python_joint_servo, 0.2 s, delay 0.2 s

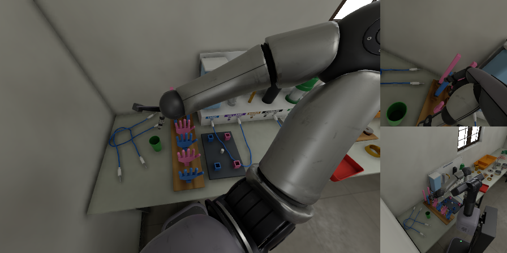R joints 165 33 27 134 81 46 -51, 455 -101 252, 21 31 -93, 83 -56 0, 59, tips 12 -10 103, 13 86 105, 5 37 62, -9 34 55. Torso joints 808. Base. Head -29 53. Camera 117 -35 623, 53 -29 -80, -48 -88 0
arm.servo_j([2.874, 0.570, 0.478, 2.339, 1.418, 0.804, -0.883])
arm.gripper.move(0.059)
arm.move_thumb(0.012, -0.010, 0.103)
arm.move_index(0.013, 0.086, 0.105)
arm.move_middle(0.005, 0.037, 0.062)
arm.move_ring(-0.009, 0.034, 0.055)
torso.move(0.808)
base.move(0.000, 0.000, 0.000)
head.move(-0.505, 0.924)

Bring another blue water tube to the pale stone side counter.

arm.servo_j([2.881, 0.577, 0.473, 2.345, 1.415, 0.803, -0.884])
arm.move_thumb(0.012, -0.011, 0.103)
arm.move_index(0.013, 0.089, 0.104)
arm.move_ring(-0.009, 0.034, 0.056)
base.move(0.019, 0.072, 0.122)
head.move(-0.508, 0.924)
